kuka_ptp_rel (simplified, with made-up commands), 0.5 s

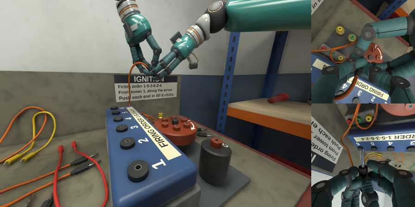R joints 89 55 -57 84 115 -59 -147, 574 -32 1090, 16 74 -65, -96 -4 -28, 14, tips 0 -17 146, 12 15 147, -12 15 147. L joints 102 35 -55 68 -83 87 -72, 569 -24 1106, 9 -41 -91, -63 -73 26, 0, tips 0 6 143, 12 -1 143, -12 -18 148. Torso joints 469. Base. Head -4 13. Camera 201 -7 1071, 97 -7 -23, -7 -100 0

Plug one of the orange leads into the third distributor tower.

R: PTP_REL {A1 0.13, A2 0.10, A3 -0.15, A4 0.07, A5 0.13, A6 0.09, A7 -0.02}
R: GRIP(0.0)
R: SET_thumb({thumb_x 0.0, thumb_y 11.6, thumb_z -5.2})
R: SET_index({index_x 0.0, index_y -8.9, index_z -4.2})
R: SET_middle({middle_x 0.0, middle_y -9.0, middle_z -4.0})
L: PTP_REL {A1 0.06, A2 0.02, A3 0.01, A4 0.05, A5 0.00, A6 0.01, A7 0.05}
L: SET_thumb({thumb_x 0.0, thumb_y -5.6, thumb_z -3.7})
L: SET_index({index_x 0.0, index_y 3.8, index_z -1.9})
L: SET_middle({middle_x 0.0, middle_y 5.0, middle_z -2.0})
